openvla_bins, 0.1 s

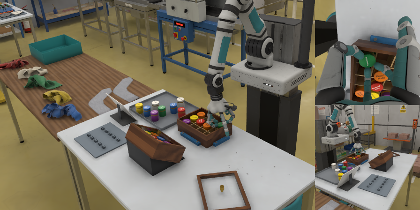R 319 98 1819, 21 87 45, -96 11 24, 36, tips 0 -27 132, 100 -32 139, 15 21 133, -15 21 133, -100 -32 140. Base. Camera 1044, -10 -87 -48

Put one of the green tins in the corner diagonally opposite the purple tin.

128 128 128 128 128 128 56 128 127 128 128 128 128 129 128 128 127 129 128 128 128 128 128 128 128
